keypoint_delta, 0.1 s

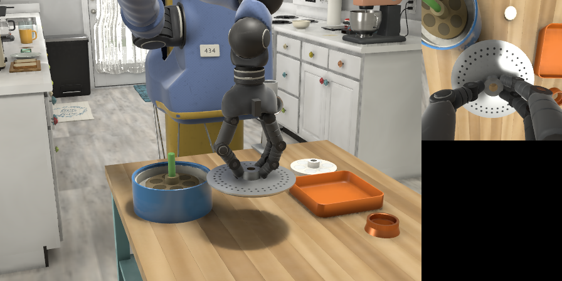R 74 399 1058, 1 100 2, 97 -2 26, 27, tips 0 -24 176, 15 25 177, -15 25 178. Camera 538, 0 31 95, 100 1 0

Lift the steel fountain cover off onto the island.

R509547495515500501486500494t500528487i500476491m500477492
